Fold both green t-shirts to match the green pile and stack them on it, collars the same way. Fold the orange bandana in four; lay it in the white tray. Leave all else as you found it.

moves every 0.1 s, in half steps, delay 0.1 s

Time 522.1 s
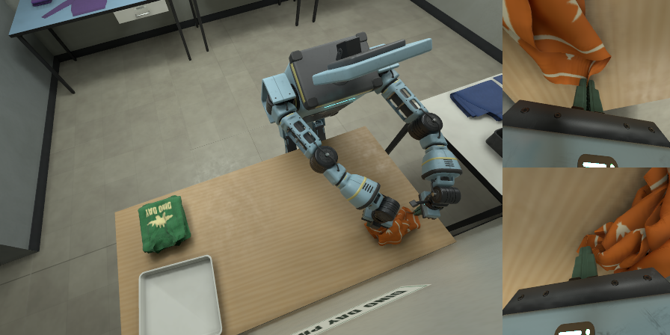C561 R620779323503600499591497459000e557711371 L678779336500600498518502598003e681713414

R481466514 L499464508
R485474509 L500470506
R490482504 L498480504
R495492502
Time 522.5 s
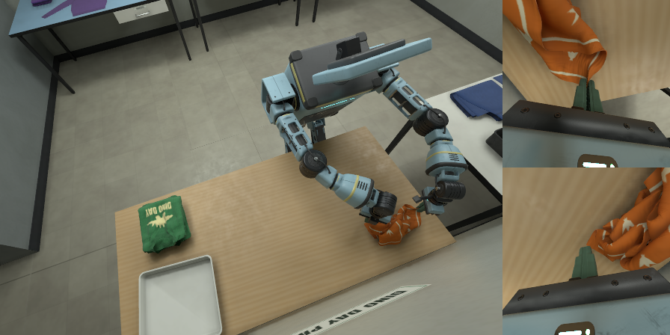C561 R616772326503600499591497458000e549708366 L678771338500600498518502598003e685710416

R499496502 L502498501
hold
hold
hold
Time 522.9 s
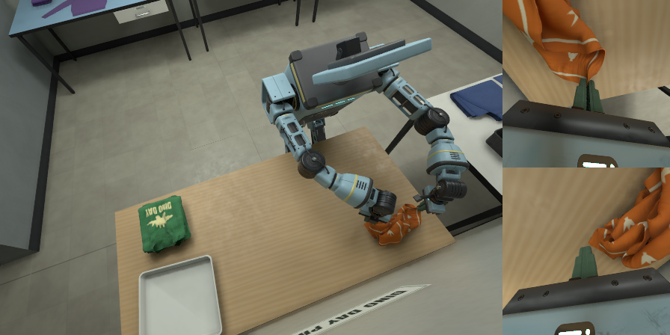C561 R616772326503600499591497459000e549708366 L678771338500600498518502598003e685710416

hold
hold
R495500502500502500510 L501490503497498501500
R490498504500502500509 L504478506497496503500
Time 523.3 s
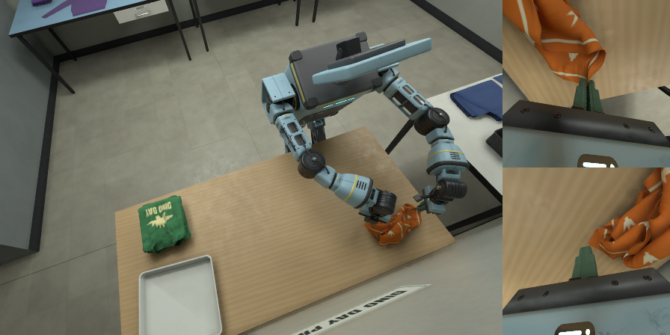C561 R616772326503600499591497458000e548708366 L678771338500600498517502598003e686710417

R486494507498504499500 L507468509496496505500
R485492509498506499507 L506462511496494505500
R482492508501506498500 L508454512494492504500
R482492508501506498513 L511448515493492506500
